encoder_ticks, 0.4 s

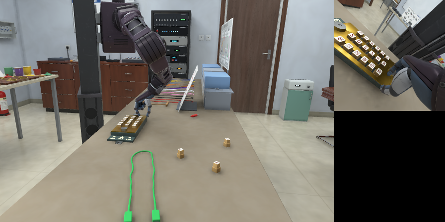R joints 12 72 -69 130 -105 70 75, 120 -216 39, 0 1 -100, -91 41 0, 18, tips 13 16 104, 12 56 104, 5 36 62, -8 34 55, -18 33 50. Torso joints 753. Base. Camera -74 -1239 359, 28 92 -28, 96 -29 1
2184,2862,1262,3529,848,2850,2904,18,13,16,104,12,56,104,5,36,62,-8,34,55,-18,33,50,753,0,0,2048

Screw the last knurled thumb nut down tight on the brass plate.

2170,2868,1254,3541,830,2839,2913,27,13,16,104,9,74,105,5,37,62,-8,34,55,-18,33,50,753,0,0,2048
